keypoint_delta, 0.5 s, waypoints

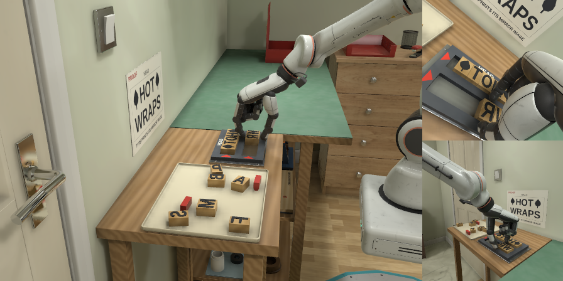R 125 479 1172, -4 100 5, -98 -5 19, 26, tips 21 34 177, 21 100 178, 9 63 91, -14 60 81, -31 59 73. Base. Camera 1320, 0 39 92, 100 1 0

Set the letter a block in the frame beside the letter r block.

R504496510500500499491498501t500499500i500500500m499499513r500498511l501498508 B500500500
